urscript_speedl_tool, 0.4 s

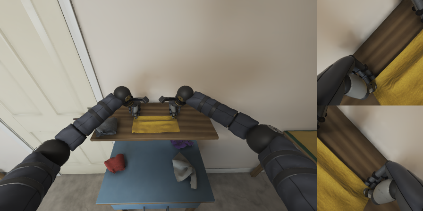R 84 498 541, 2 100 -9, -22 9 97, 4, tips 15 37 124, 21 55 127, 4 56 126, -13 56 122, -29 58 110. L -130 497 536, -3 100 -9, -19 -9 -98, 4, tips 16 -37 124, 21 -56 126, 4 -56 125, -13 -57 123, -30 -59 111. Base. Head 0 38. Camera 1638, 0 62 79, 100 0 0

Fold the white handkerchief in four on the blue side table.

speedl(in_tool([0.000, 0.010, -0.004, 0.00, 0.00, 0.00]), a=5) # right
rq_move(164) # right
set_thumb([-0.001, -0.013, -0.001]) # right
set_index([0.002, 0.012, -0.003]) # right
set_middle([0.000, 0.018, -0.003]) # right
set_ring([0.003, 0.014, -0.003]) # right
set_little([0.002, 0.012, -0.002]) # right
speedl(in_tool([0.002, -0.012, -0.005, 0.00, 0.00, 0.00]), a=5) # left
rq_move(163) # left
set_thumb([-0.001, 0.011, 0.001]) # left
set_index([-0.001, -0.012, -0.002]) # left
set_middle([0.000, -0.015, 0.002]) # left
set_ring([-0.001, -0.019, -0.002]) # left
set_little([0.004, -0.011, -0.002]) # left
set_base([0.000, 0.000, 0.000])
set_head([0.00, 0.00])
